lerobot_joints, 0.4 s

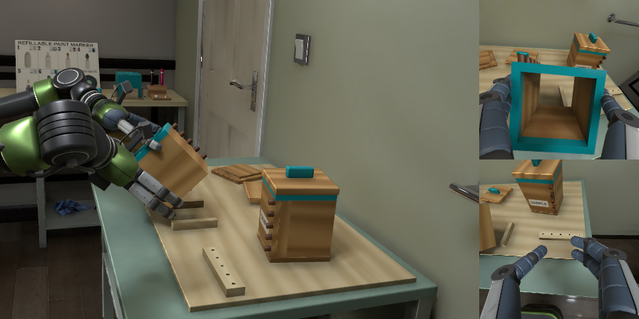R joints 23 -11 123 57 -88 54, 519 -250 973, 76 7 -64, 9 -100 0, 36, tips 0 -27 146, 12 26 147, -12 26 147. L joints -7 -8 116 61 -63 52, 569 43 1002, 84 -31 -45, -30 -95 10, 121, tips 0 68 146, 12 -70 147, -12 -70 146. Torso joints 661. Base. Camera 312 -1055 1296, 37 89 -28, 93 -37 6
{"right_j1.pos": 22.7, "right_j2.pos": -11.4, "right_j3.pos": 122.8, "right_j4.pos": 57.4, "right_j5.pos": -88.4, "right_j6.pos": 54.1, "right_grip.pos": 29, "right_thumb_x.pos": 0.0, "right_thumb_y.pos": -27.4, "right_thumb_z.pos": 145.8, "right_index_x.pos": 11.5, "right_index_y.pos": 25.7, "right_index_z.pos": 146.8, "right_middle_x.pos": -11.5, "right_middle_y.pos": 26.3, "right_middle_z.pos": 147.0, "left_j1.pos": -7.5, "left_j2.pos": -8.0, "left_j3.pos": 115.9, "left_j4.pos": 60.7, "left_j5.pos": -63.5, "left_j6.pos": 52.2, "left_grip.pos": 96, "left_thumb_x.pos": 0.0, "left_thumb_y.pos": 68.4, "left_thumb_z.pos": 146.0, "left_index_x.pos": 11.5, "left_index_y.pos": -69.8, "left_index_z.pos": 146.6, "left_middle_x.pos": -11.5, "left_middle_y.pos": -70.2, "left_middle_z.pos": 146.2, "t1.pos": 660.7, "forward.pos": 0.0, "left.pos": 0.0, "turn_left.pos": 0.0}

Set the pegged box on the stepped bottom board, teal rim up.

{"right_j1.pos": 22.7, "right_j2.pos": -11.4, "right_j3.pos": 122.8, "right_j4.pos": 57.4, "right_j5.pos": -88.4, "right_j6.pos": 54.1, "right_grip.pos": 29, "right_thumb_x.pos": 0.0, "right_thumb_y.pos": -27.2, "right_thumb_z.pos": 146.0, "right_index_x.pos": 11.5, "right_index_y.pos": 25.8, "right_index_z.pos": 146.7, "right_middle_x.pos": -11.5, "right_middle_y.pos": 26.4, "right_middle_z.pos": 147.0, "left_j1.pos": -13.3, "left_j2.pos": -4.4, "left_j3.pos": 121.2, "left_j4.pos": 41.7, "left_j5.pos": -66.0, "left_j6.pos": 84.6, "left_grip.pos": 84, "left_thumb_x.pos": 0.0, "left_thumb_y.pos": 37.5, "left_thumb_z.pos": 150.3, "left_index_x.pos": 11.5, "left_index_y.pos": -43.3, "left_index_z.pos": 150.9, "left_middle_x.pos": -11.5, "left_middle_y.pos": -43.5, "left_middle_z.pos": 151.3, "t1.pos": 660.8, "forward.pos": -0.1, "left.pos": 0.1, "turn_left.pos": 0.0}
